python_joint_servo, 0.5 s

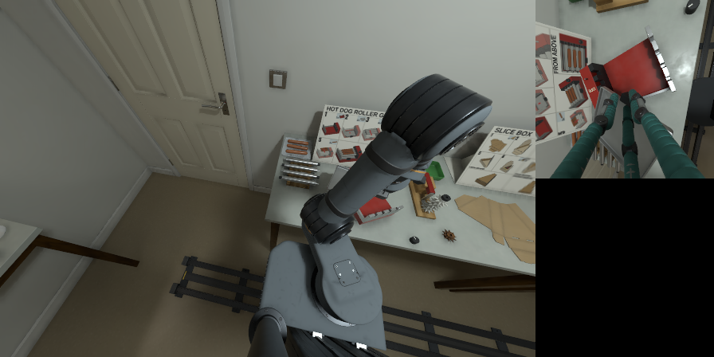R joints -26 76 10 142 -118 -13 -57, 452 -158 1050, 36 -18 -91, -70 -70 -14, 25. Torso joints 855. Base. Camera 9 182 1676, 53 11 -84, 20 -98 0
arm.servo_j([-0.454, 1.332, 0.174, 2.482, -2.052, -0.220, -1.003])
arm.gripper.move(0.025)
torso.move(0.855)
base.move(0.000, 0.000, 0.000)

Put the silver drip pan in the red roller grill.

arm.servo_j([-0.149, 1.305, 0.562, 1.946, -2.043, -0.892, -1.352])
arm.gripper.move(0.012)
